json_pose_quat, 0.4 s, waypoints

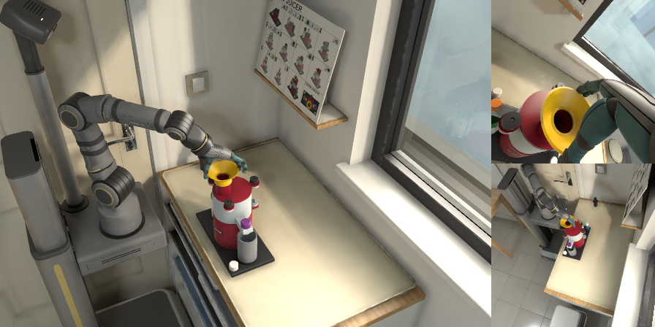R 347 -183 295, 2 6 -100, 94 -34 0, 81, tips -5 -8 100, 20 90 102, 3 103 97. Base. Camera -64 -1180 1177, 34 70 -62, 90 -44 0
{"arm": {"position": [0.347, -0.183, 0.295], "rotation": [0.019, -0.817, -0.575, -0.028], "gripper": 0.081, "thumb": [-0.005, -0.008, 0.100], "index": [0.020, 0.090, 0.102], "middle": [0.003, 0.103, 0.097]}, "base": [0.000, 0.000, 0.000]}

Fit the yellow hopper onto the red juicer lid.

{"arm": {"position": [0.347, -0.183, 0.291], "rotation": [0.018, -0.818, -0.575, -0.029], "gripper": 0.077, "thumb": [-0.004, 0.000, 0.102], "index": [0.019, 0.083, 0.104]}, "base": [0.000, 0.001, 0.000]}
